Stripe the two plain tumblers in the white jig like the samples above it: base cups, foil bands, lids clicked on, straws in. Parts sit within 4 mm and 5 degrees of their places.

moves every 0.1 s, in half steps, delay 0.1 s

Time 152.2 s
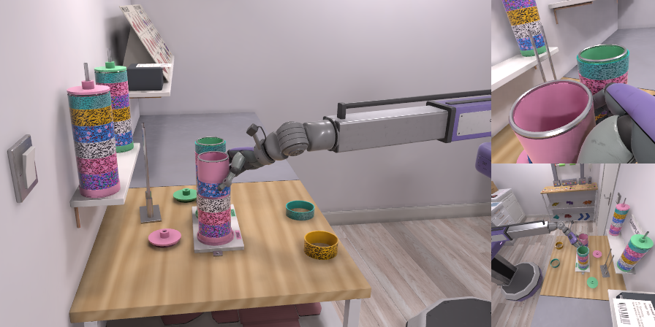C520 R483609518431568474465499594081t515499622i520596621m504594623r487590620l472589604e553577515

Rl500501500
Rt500499500m500501500r500501500
Rt500499500i500501500r500502500l500502499
Rt500497500i500502499m500503500r500504500l500503499
Rt500494500i500504499m500506500r500508500l500506498
Rt499496500r500509500l500507497
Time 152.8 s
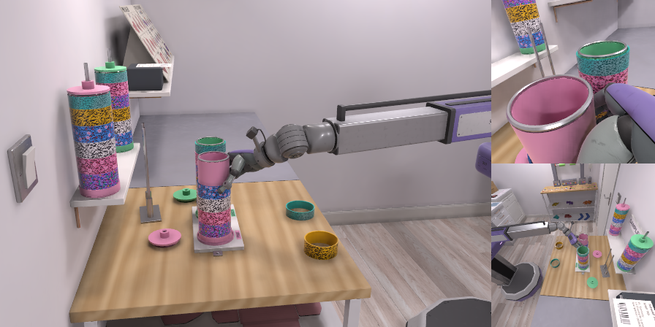C520 R483610518431568474465499594086t516496622i521599621m504596623r487592620l472591603e553578515

Ri500501500m500504500r500506500l500507497
Rt500501500r500505500
Rt500501500
hold
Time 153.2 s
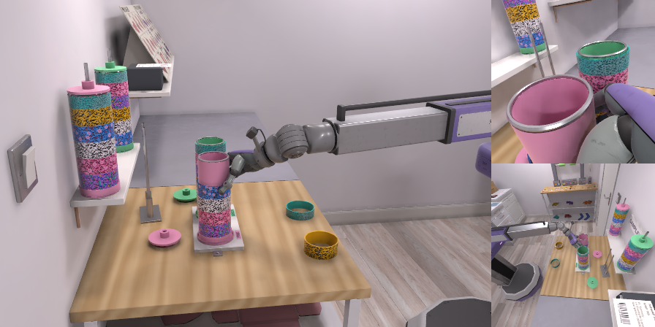C520 R483610518431568474465499594093t515493622i521601620m504602623r487602620l472599600e553578515

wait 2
R522494510
R545494516
R578500514
R597510506
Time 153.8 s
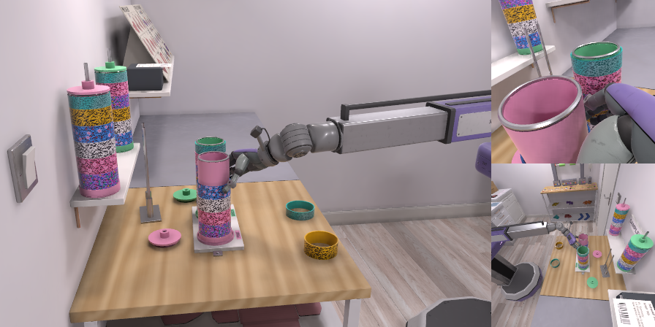C520 R485610519431568474465499594093t515493622i521601620m504602623r487603620l472599600e557578516

R610522494
R611530485
R614536482
R615536480
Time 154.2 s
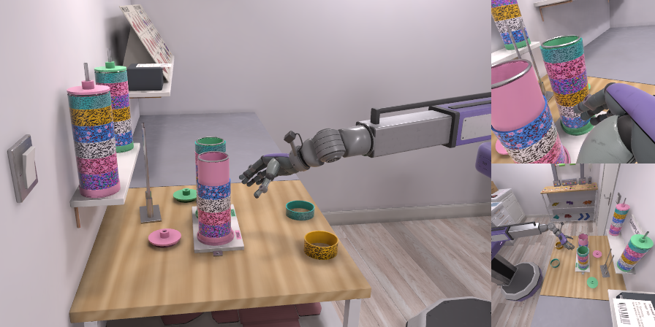C520 R505613519431568474465499593093t515493622i521601620m504602623r487603620l472599600e578581516

R612534482
R615536480
R615536480
R613538480
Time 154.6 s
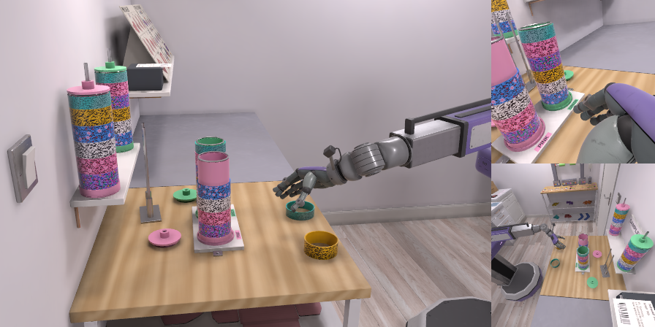C520 R531621514431568474465499594093t515493622i521601620m504602623r487603620l472599600e600588514

R610534481498498499500
R608534482
R587528486
R563520490
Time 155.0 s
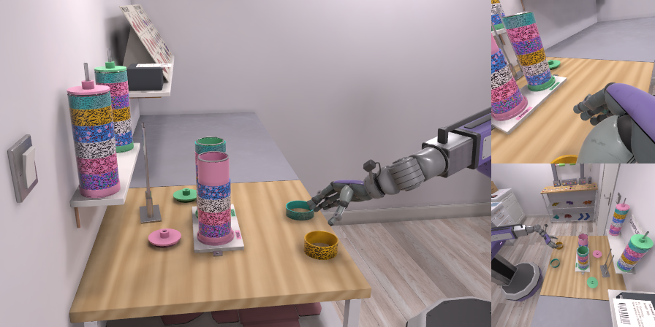C520 R553629510431567473464500593093t515493622i521601620m504602623r487603620l472599600e621593512

R532510494
hold
hold
hold
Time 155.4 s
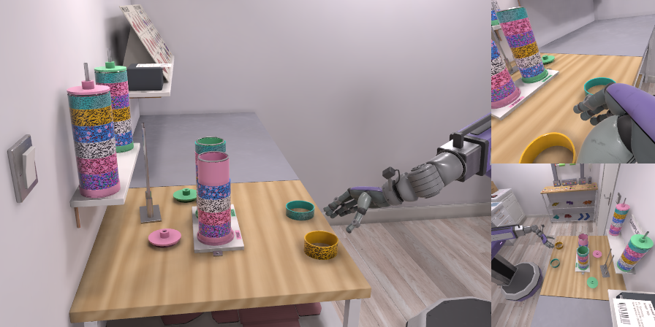C520 R562631509431567473464500593093t515493622i521601620m504602623r487603620l472599600e628595512

R501498503
R494500500
R481504493
R468512489501502498500
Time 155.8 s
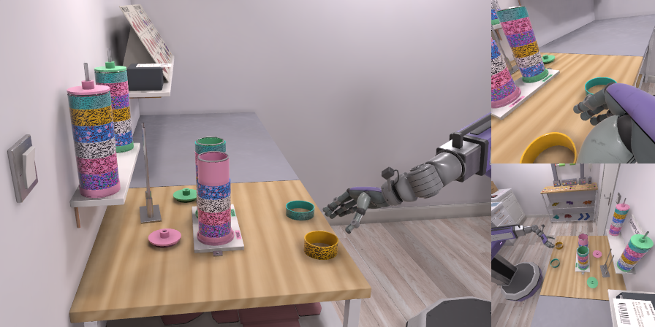C520 R561632508431568473464500593093t515493622i521601620m504602623r487603620l472599600e628595511

R458520486
R462534487
R475546491
R491550497
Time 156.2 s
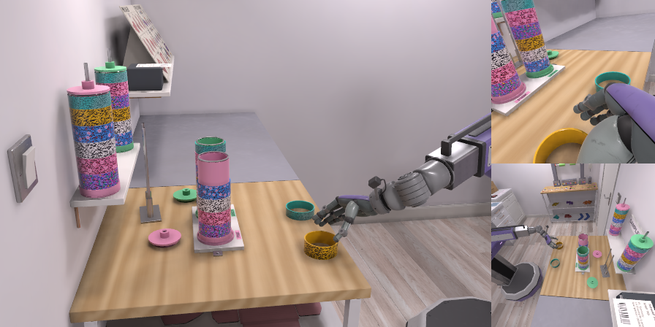C520 R553638505432568474465500594093t515493622i521601620m504602623r487603620l472599600e620599508

R498542499
R502526501
R501510503
hold
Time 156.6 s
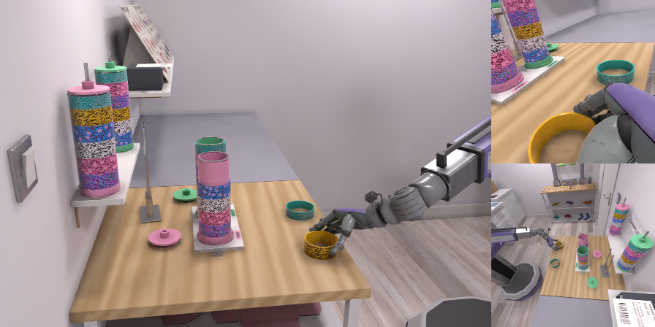C520 R552645505432568474465500594093t515493622i521601620m504602623r487603620l472599600e619607507

hold
Rt500503500i500497501m500497500r500497500l500498501
Rt500504500i500496501m500496500r500496500l500497502
Rt500504500i500496501m500496500
Rt500504500i500496501m500496500r500496500l500498501
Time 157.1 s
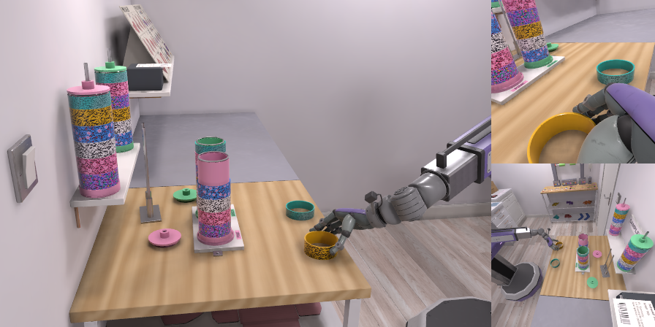C520 R552645505432568474465500594088t515496622i521598621m504599623r487600620l472597601e618607507

Rt500504500i500499501m500496500r500496500l500497501
Ri500502500m500500499l500498501
Rt500509501i500499500m500499500
Rt500514501i500494501m500498500
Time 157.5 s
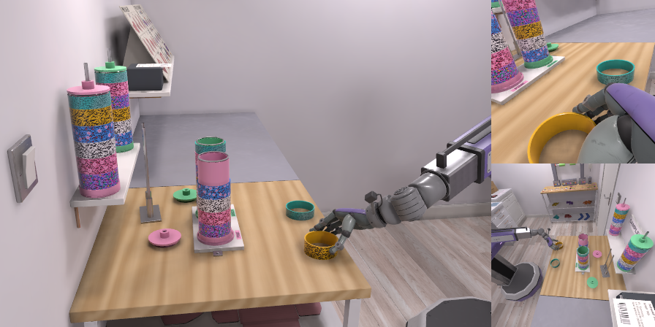C520 R552645505432568474465500594085t515498622i521599621m504597623r487595620l472594602e618607507

Ri500492502
Rt501513500i500490502m500495500r500498500l500499501
hold
Rt501513500m500494500r500498500l500498501
Rt501514500
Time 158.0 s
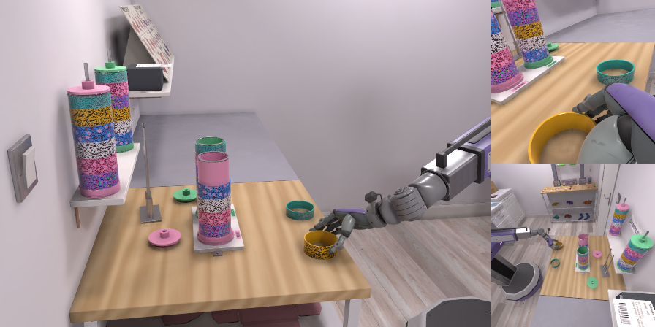C520 R552645505432568474465500594082t515500622i521597621m504596623r487594620l472593603e618607507

R501496503
R501480503
R499458502
R495434502
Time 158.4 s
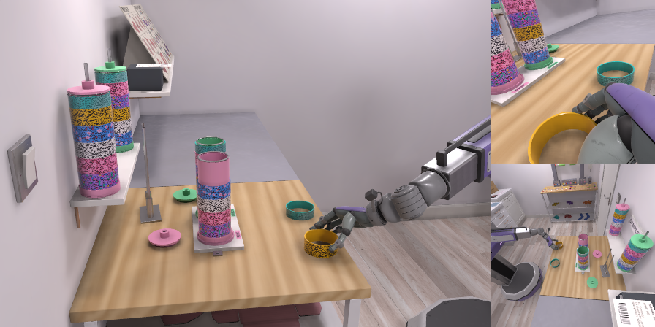C520 R552643505432568474465500594081t515500622i521597621m504595623r487593620l472592603e619606507

R489416502
R471408505
R455408508
R442408509
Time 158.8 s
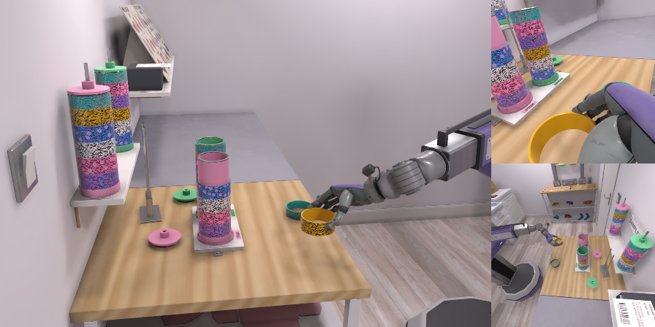C520 R549629505432569474465500594081t515500622i521597621m504595623r487593620l472592603e616593507

R438408508
R437410510
R437410510
R435410509
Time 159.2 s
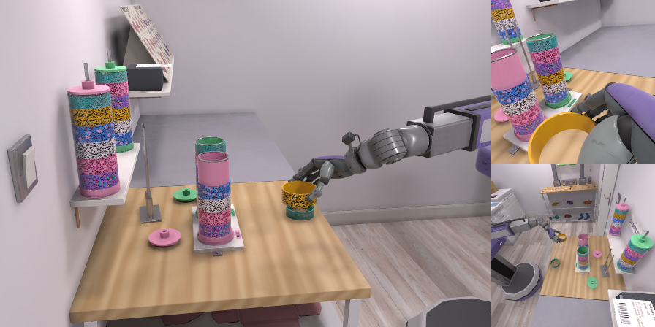C520 R535608507432569474465500594081t515500622i521597621m504595623r487593620l472592603e605578508

R435412509
R435412511
R430416514
R423426516
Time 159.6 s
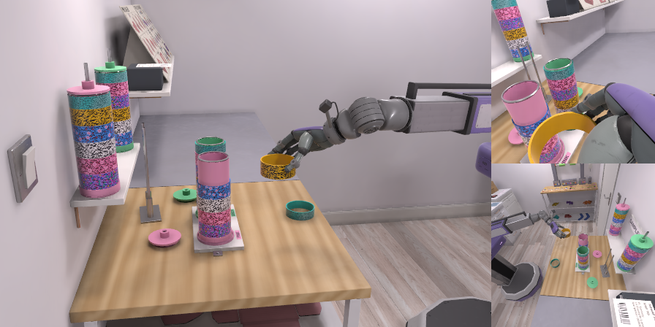C520 R522590509432569474465500594081t515500622i521597621m504595623r487593620l472592603e592563508

R413436519
R407454523
R402468527
R401486529
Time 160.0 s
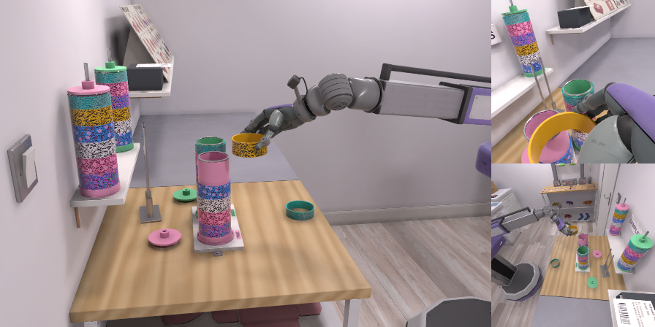C520 R503579512432569474465500594081t515500622i521597621m504595623r487593620l472592603e575551510

R405498529
R426508523
R449508520499498504500
R477504511
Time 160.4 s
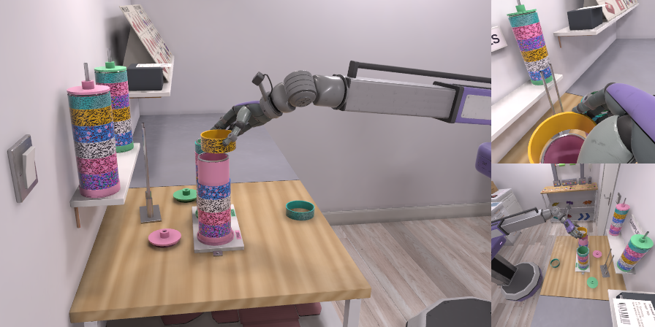C520 R485579517432569474465500594081t515500622i521597621m504595623r487593620l472592603e556550513

R494500506499500502500
hold
hold
hold
Ri498492502m501496501
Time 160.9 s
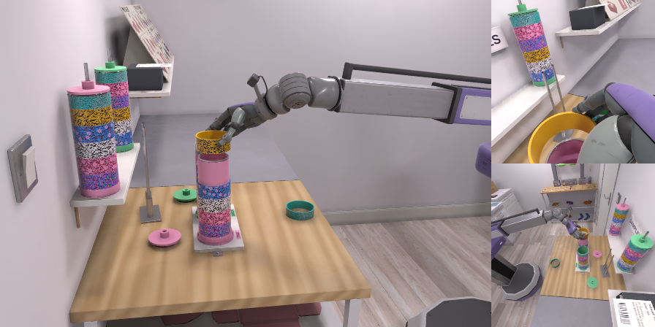C520 R483580518431568474464500593081t515500622i521597621m504595623r487593620l472592603e553552515

hold
hold
hold
R503508503501500498500
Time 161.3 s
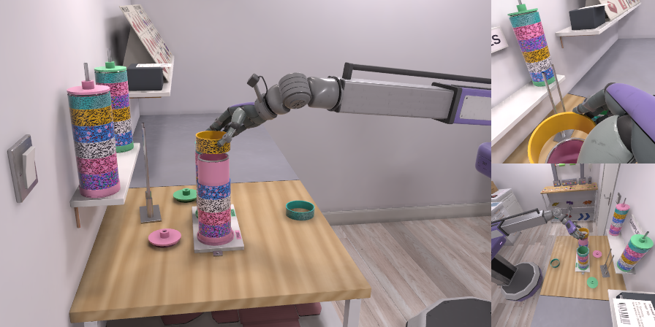C520 R483580518431568474464500593082t515500622i520597621m504595623r487593620l472592603e553552515

R501518503503500497500
R501524503503500497500
R501526503
R501532503
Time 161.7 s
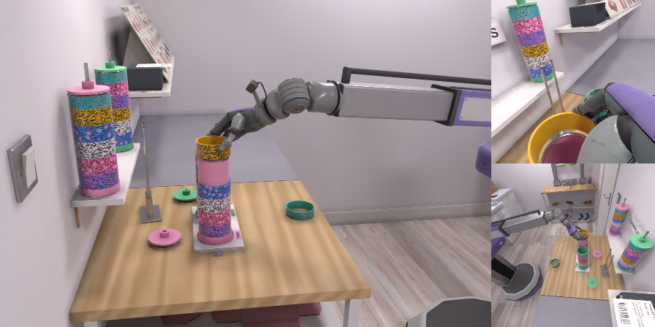C520 R483584518433569475464499593082t515500622i520597621m504595623r487593620l472592603e553554514

R501540503
R502552501
R502560501
R501552503
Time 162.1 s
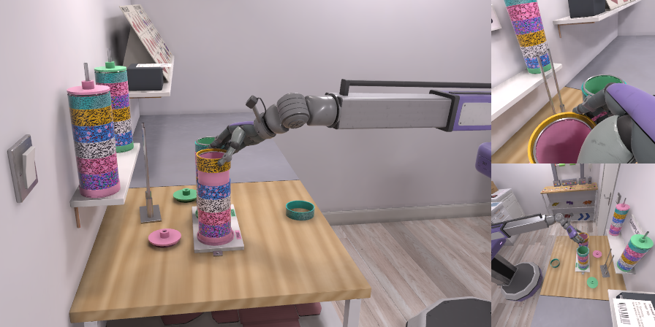C520 R483594518433569475464499593082t515500622i520597621m504595623r487593620l472592603e553562514

R503538503t501511501i500493502m500497500
R503518503t500504501i500498501m500499500
Rt499500500i500501500m500501500
Rt499500500r500501500l500501500
